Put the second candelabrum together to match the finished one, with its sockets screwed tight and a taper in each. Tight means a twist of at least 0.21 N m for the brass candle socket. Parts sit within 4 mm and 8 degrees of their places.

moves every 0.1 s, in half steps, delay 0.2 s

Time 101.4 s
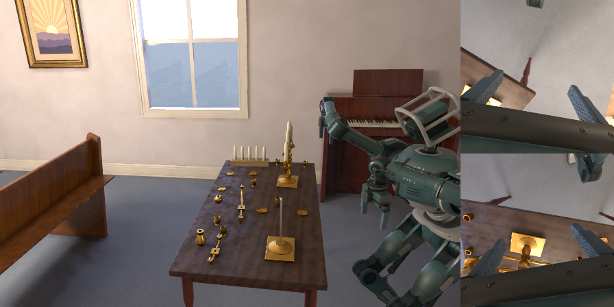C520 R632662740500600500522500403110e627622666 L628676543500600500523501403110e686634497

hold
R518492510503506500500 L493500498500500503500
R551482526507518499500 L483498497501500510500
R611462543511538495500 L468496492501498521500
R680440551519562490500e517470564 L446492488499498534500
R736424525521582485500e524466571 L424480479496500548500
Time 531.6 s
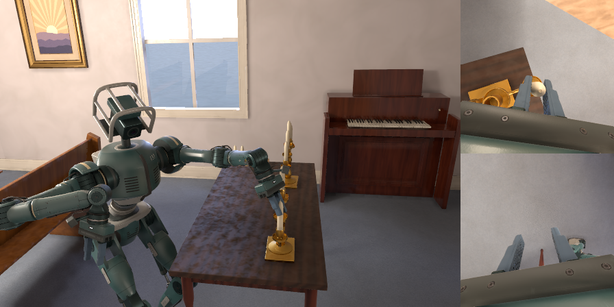C520 R387676492486596475413500549047e321638504 L544663537538587468436500424019e489638618

hold
hold
L500504500500500500516
hold
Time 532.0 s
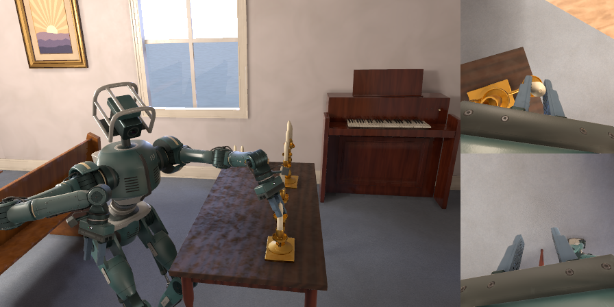C520 R387676492486596474413500549047e321638504 L544664537538587468435500424019e489638618

hold
hold
hold
hold
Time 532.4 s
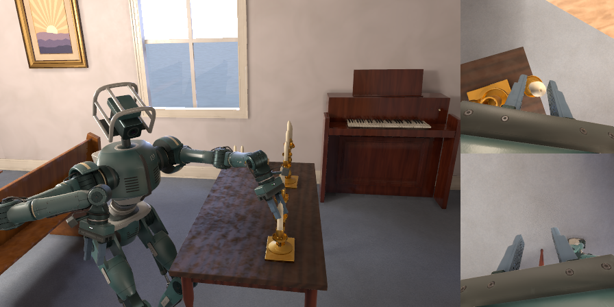C520 R387676492486596475413500549047e321638504 L544664537538587468435500424035e489639618

L496496504500498500500
L486490514500494500500
L474484534499488499500
L462478559499482499500
L465484584499476499500
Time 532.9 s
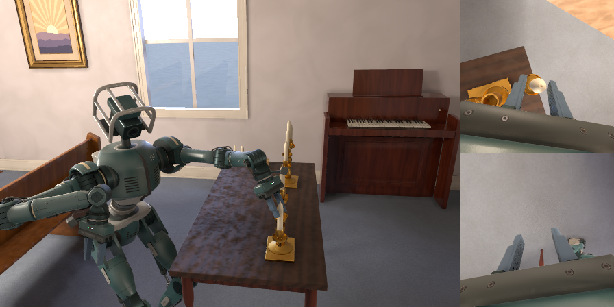C520 R387676492486596475413500549047e321638504 L542663540540586469438500422035e493640623

L479494602499474499500
L490504610500472500500
L494508614500472500500
L494508614499474499500
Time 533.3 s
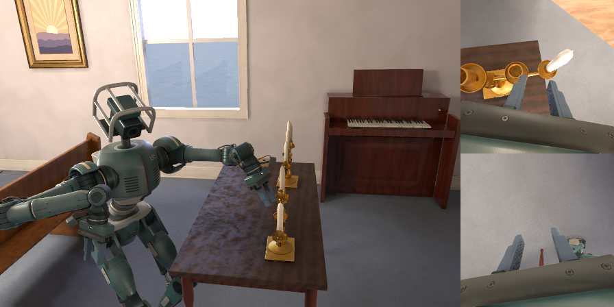C520 R387676492486596475413500549047e321638504 L536660559547585475453500412035e501644643

L494508614500474497500
L493506613501472499500
L493508613501472499500e500500586
L494508614500472500500e494502589
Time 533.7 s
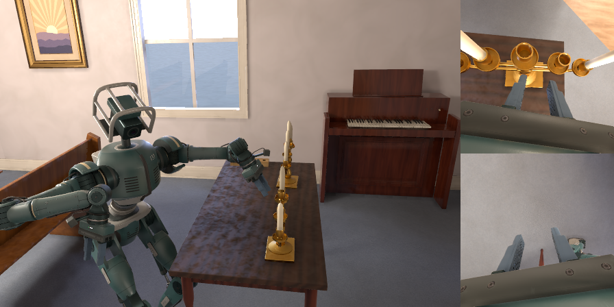C520 R387676492486596475413500549047e321638504 L535661584553584484472500404035e504647662

Re500502500 L493506616500472500500e489510586
L493506616501474499500
L494508614501474499500
L493508613501472499500
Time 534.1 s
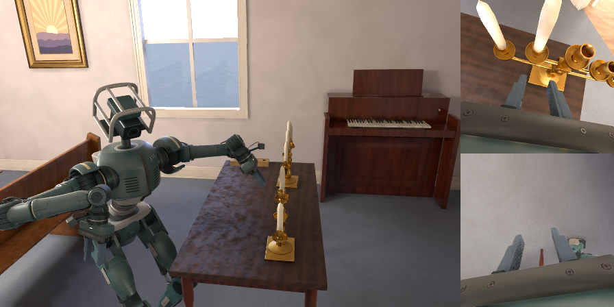C520 R387676492486596475413500549047e321638504 L533663612556583496494500400035e501648682

L493508613501472499500
L491506614500472497500
L491506614501472499500
L493506613501474499500
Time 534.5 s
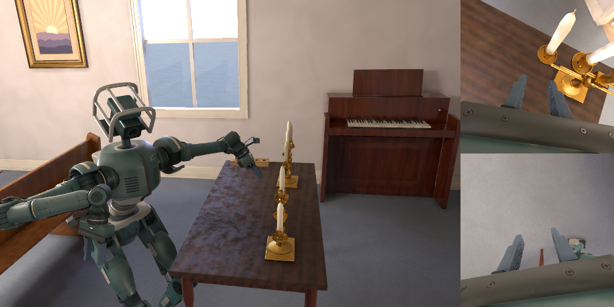C520 R387676492486596475413500549047e321638504 L531664634557582507512500401035e493648701

L491508614501474499500
L491506614501474499500
L491506612501472499500
L490506610503472497500
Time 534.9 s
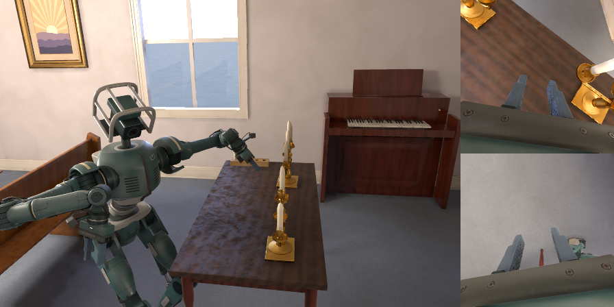C520 R387676492486596475413500549047e321638504 L529666662556580520535500406035e479645719

L490506613503474497500e420484552
L490506613501474499500e417492550
L490506613500474497500
L488508612503474497500
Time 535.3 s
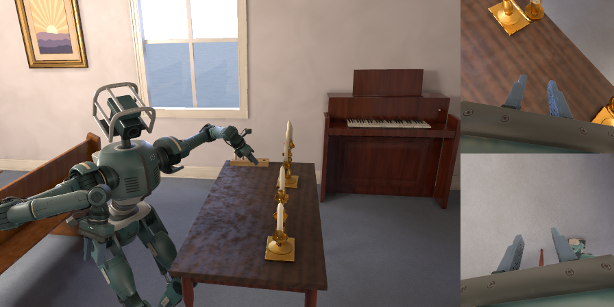C520 R387676492486596475413500549047e321638504 L527667684553579531551500414035e461642732

L488508612503472497500
L488506612501472499500
L490506613501474499500
L488506612504474499500e449498511
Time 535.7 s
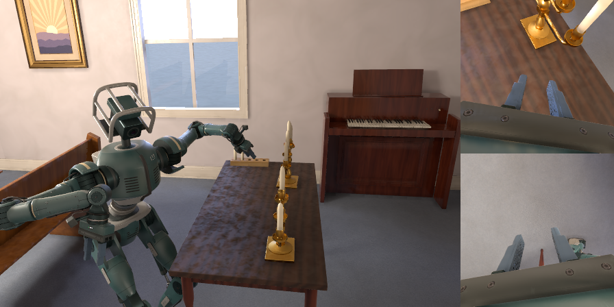C520 R387676492486596475413500549047e321638504 L525668709547578542567500426035e445639738

L488506612504474499500e459500506
L488506612503474497500e465498504
L488506612503472497500e472496502
L487506610501474499500e482500501
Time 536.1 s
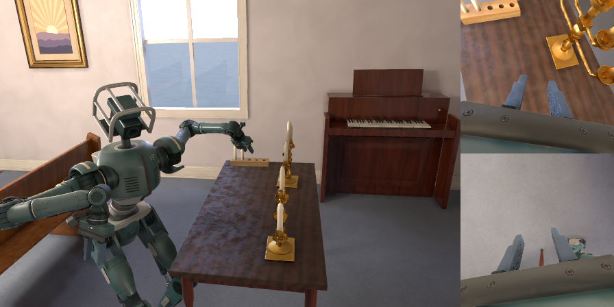C520 R387676492486596475413500549047e321638504 L522670734538576552581500441035e435638739

L488504612504474499500e487502501
L487506610504474499500
L488506609504474499500
L487506610504474499500
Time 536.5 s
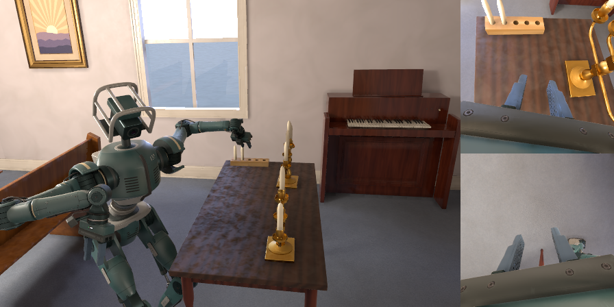C520 R387676492486596475413500549047e321638504 L519671762526575561592500461035e431638740

L488506609504474499500
L488506609504474499500
L490504610503474500500e538508496
L491504606503474500500
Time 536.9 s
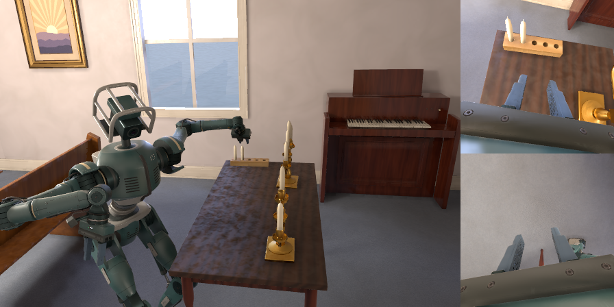C520 R387676492486596475413500549047e321638504 L516673786513573567598500480035e435638739

L491506597504476499500
L492504583504480499500
L495502566503484500500
L498502558503486500500
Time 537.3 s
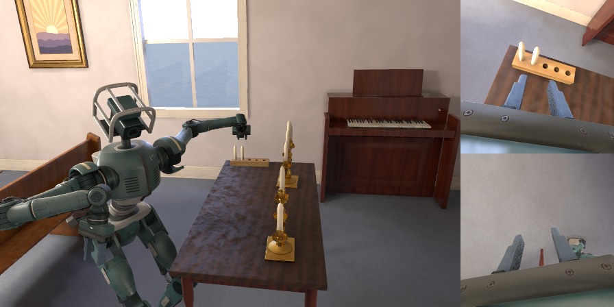C520 R387676492486596475413500549047e321638504 L514674806502572569600500497035e445639737

L499502554504488499500
L499502540501490499500
hold
L503500500
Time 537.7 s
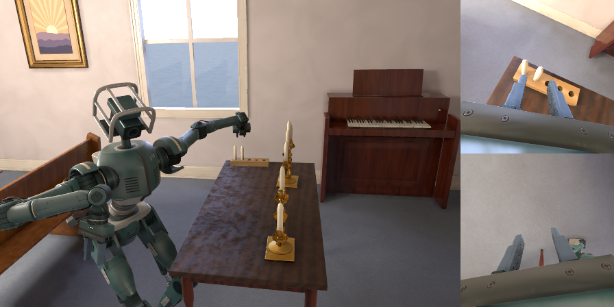C520 R387676492486596475413500549047e321638504 L512675820494571570600500509035e458641733

hold
hold
B499503500
B495509500
